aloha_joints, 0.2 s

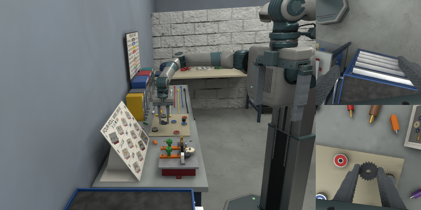R joints 88 55 -104 107 -96 76 -15, 570 -329 94, 0 0 -100, 93 -37 0, 38. L joints -17 128 22 96 126 -87 18, 509 490 449, 0 0 -100, 0 100 0, 128. Torso joints 820. Base. Camera 994 969 684, -27 -91 -33, -95 30 -5
[-0.289, 2.228, 0.378, 1.683, 2.196, -1.519, 0.319, 1.00, 1.543, 0.953, -1.811, 1.867, -1.668, 1.318, -0.259, 0.30, 0.820, 0.000, 0.000, 0.000]

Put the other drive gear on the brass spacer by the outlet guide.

[-0.291, 2.230, 0.380, 1.678, 2.197, -1.521, 0.316, 1.00, 1.599, 0.853, -1.794, 1.905, -1.619, 1.373, -0.133, 0.22, 0.819, 0.000, 0.000, 0.000]
